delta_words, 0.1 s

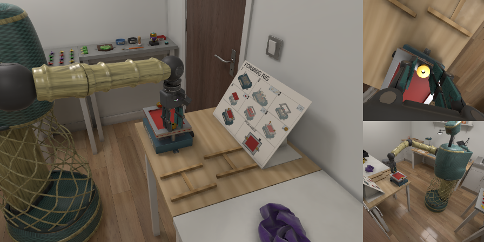R -34 583 864, 0 100 -1, -84 0 -55, 39. Base. Camera 706, 0 55 83, 100 0 0

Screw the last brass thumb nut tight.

R right 0 ccw 25 B500500500
